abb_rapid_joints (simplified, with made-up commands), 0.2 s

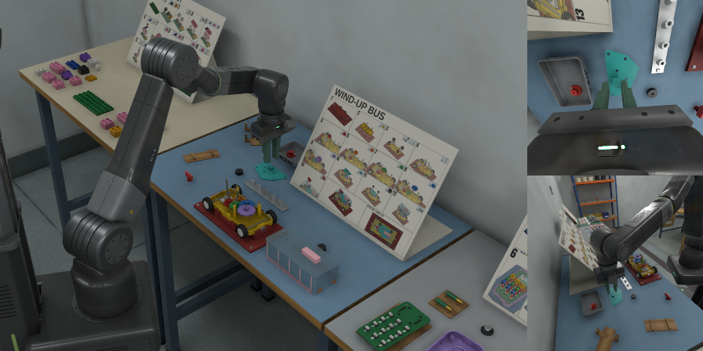R joints -42 47 64 0 69 -74, 551 353 848, 0 0 -100, -90 -44 0, 21. Torso joints 337. Base. Camera 130 -1336 1980, 19 80 -57, 97 -23 0
MoveAbsJ [-41.9,47.0,63.9,-0.2,69.2,-74.2], v10, fine, tool0;
g_MoveTo 20.9;
Set_torso [337.2];
Set_base [0.0,0.0,0.0];

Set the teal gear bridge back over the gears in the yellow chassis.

MoveAbsJ [-41.9,47.7,64.6,-0.2,67.7,-73.7], v20, fine, tool0;
Set_base [0.1,0.0,0.0];
